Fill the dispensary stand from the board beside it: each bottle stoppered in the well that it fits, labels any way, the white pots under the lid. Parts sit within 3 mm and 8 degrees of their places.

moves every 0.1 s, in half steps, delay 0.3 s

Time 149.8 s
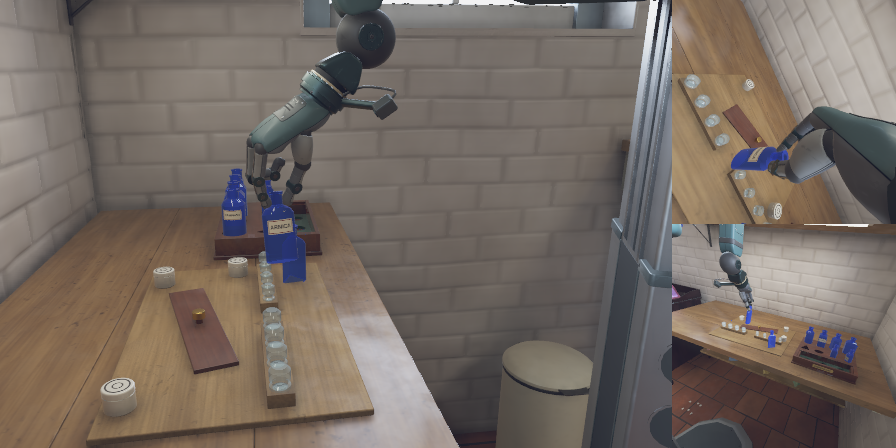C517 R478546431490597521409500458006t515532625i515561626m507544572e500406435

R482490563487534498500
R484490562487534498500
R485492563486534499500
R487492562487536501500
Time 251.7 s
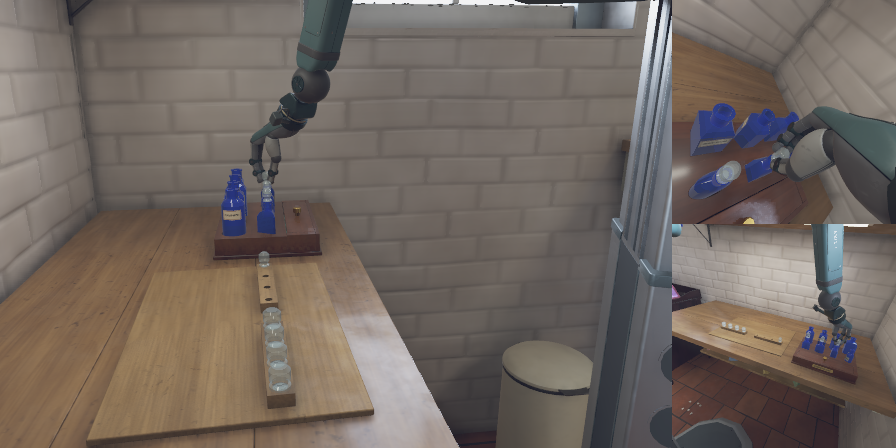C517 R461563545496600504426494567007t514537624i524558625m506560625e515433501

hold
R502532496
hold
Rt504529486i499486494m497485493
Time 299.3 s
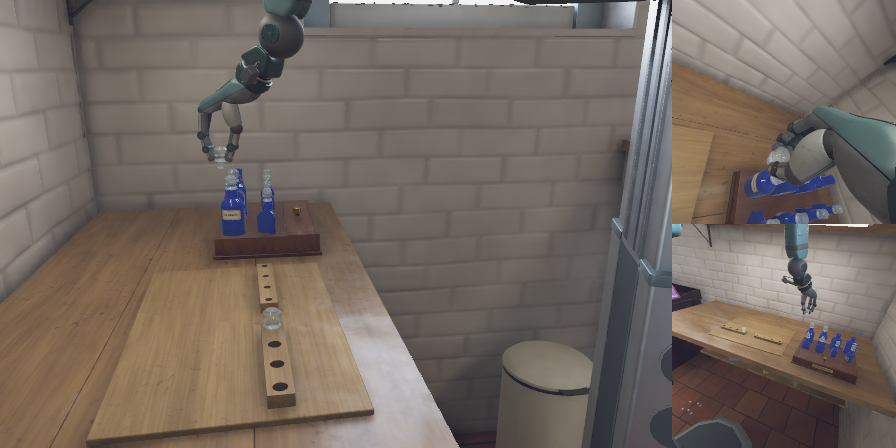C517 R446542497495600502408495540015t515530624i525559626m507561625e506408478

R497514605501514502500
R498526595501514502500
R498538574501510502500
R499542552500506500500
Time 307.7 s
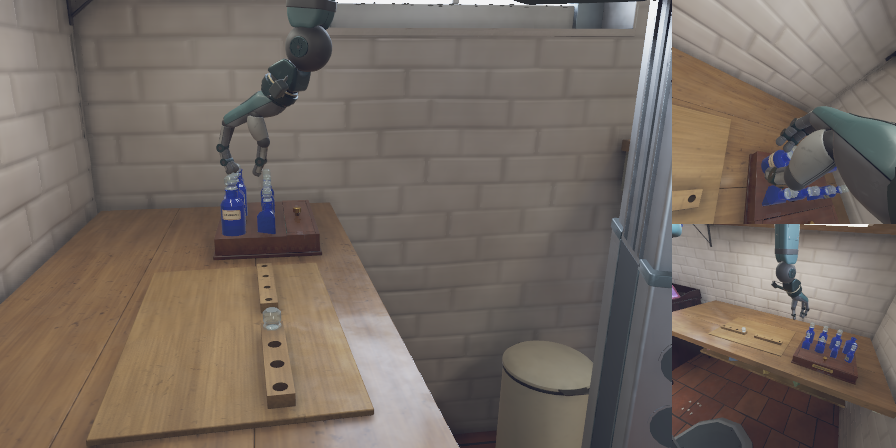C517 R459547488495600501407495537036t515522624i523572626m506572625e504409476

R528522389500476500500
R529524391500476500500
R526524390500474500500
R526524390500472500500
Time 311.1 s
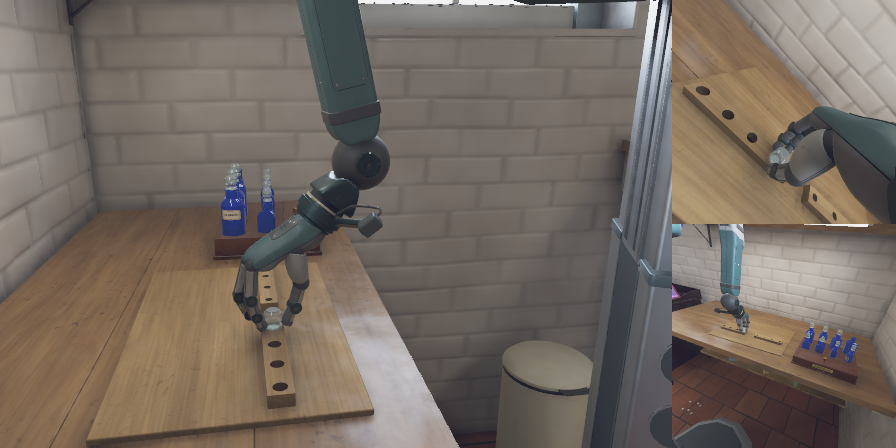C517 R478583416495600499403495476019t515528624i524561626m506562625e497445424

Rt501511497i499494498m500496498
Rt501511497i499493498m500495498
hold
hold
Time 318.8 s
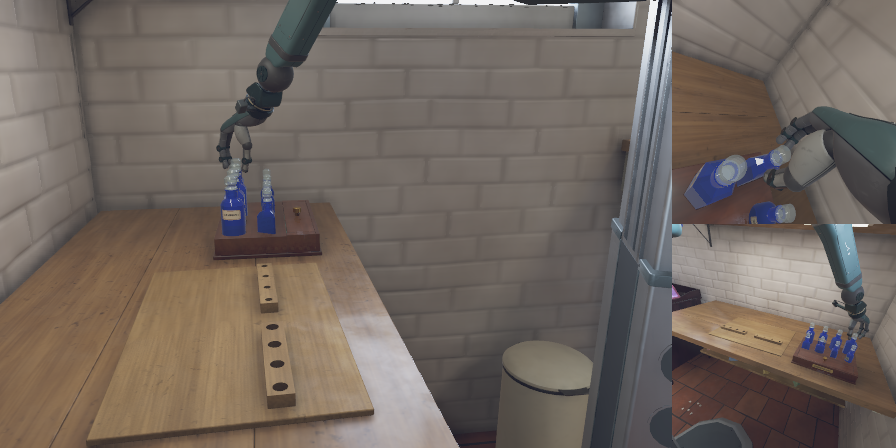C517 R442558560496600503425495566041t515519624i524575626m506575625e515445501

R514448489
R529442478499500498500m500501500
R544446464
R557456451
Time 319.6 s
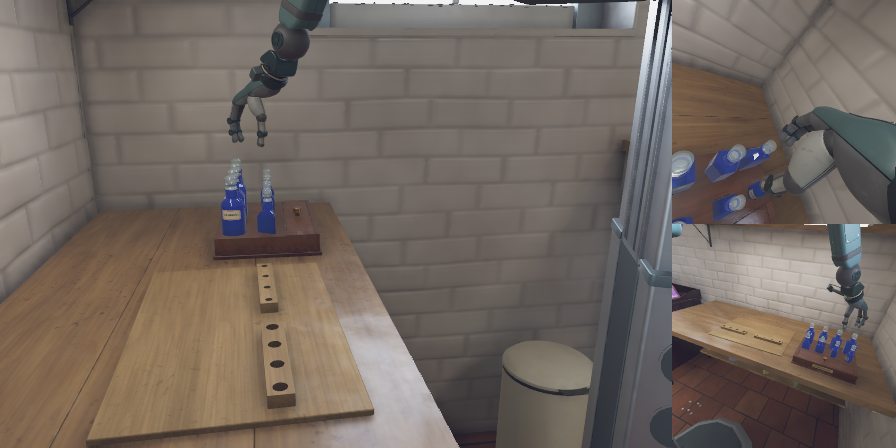C517 R453541551496600503425495566060t515510624i524584626m507584625e516420500

R576486437498500497500
R573490439498500497500
R568498442498500497500
R555508452498500497500
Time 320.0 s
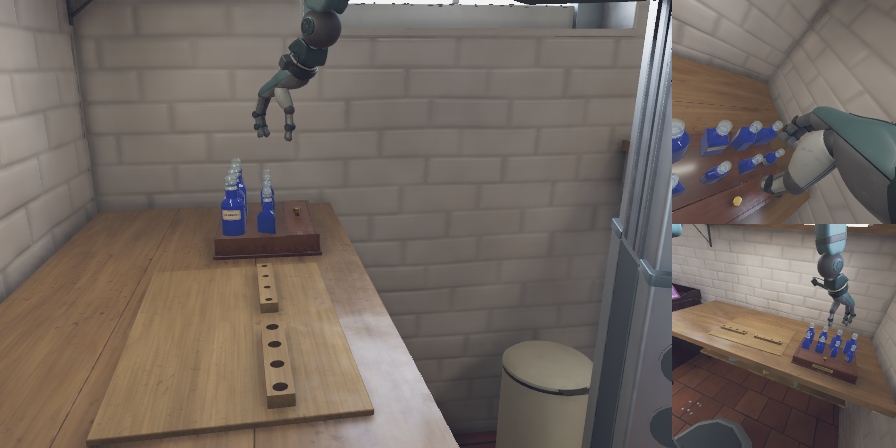C517 R469537537498600502425497567060t515510624i524584626m507584625e520405498

R544514464
R528514476
R515512486
R506508494499500498500
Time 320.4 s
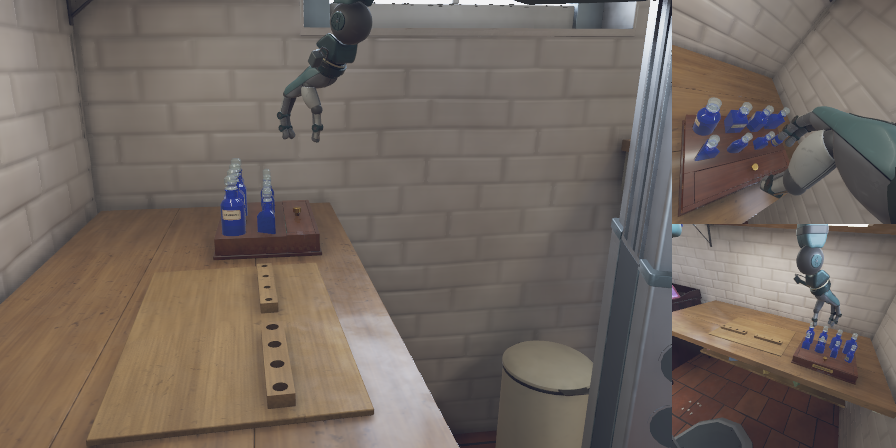C517 R483537526499600501425499566060t515510624i524584626m507584625e522399496

R502504499
hold
hold
hold
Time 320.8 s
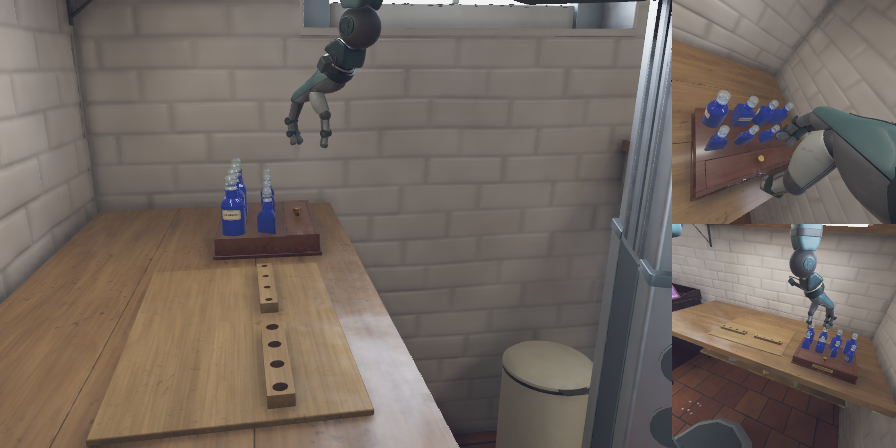C517 R486539523500600501425499566060t515510624i524584626m507584625e522400496

hold
hold
hold
hold
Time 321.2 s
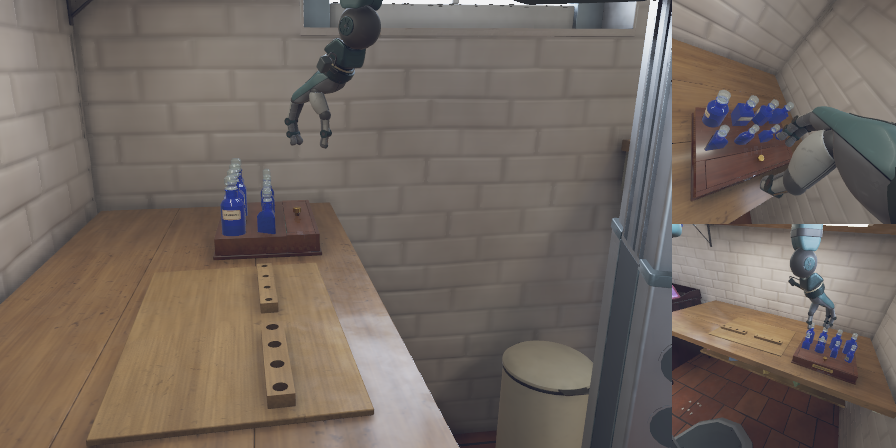C517 R486539523500600500425500566060t515510624i524584626m507584625e522400496

hold
hold
hold
hold
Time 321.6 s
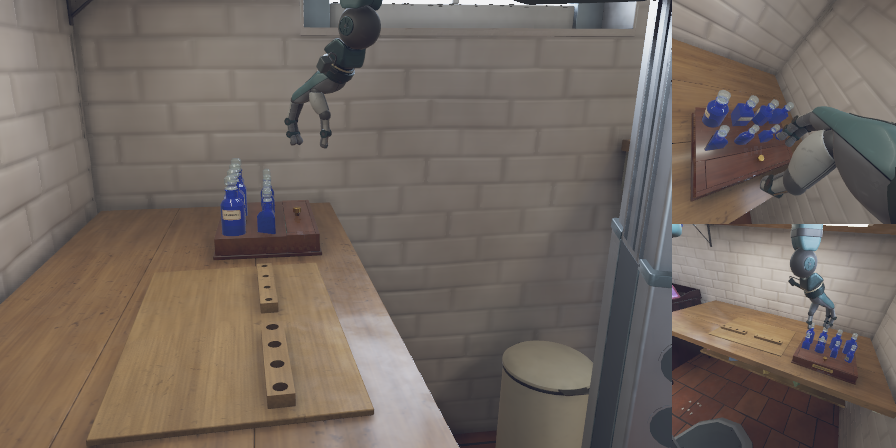C517 R486539524500600500425500566060t515510624i524584626m507584625e522400496

done
